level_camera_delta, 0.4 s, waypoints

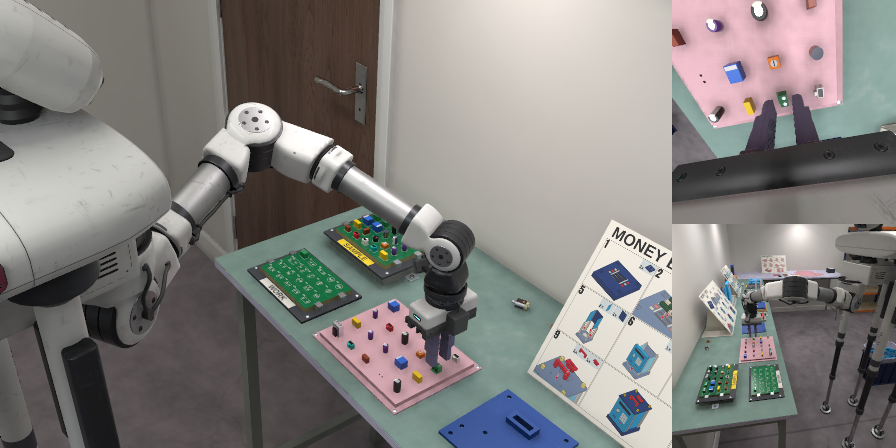R 182 907 1034, 0 100 0, 82 0 57, 20. Base. Camera 953, 0 53 85, 100 -1 0

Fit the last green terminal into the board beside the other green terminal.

R500517499500500500500 B500500500
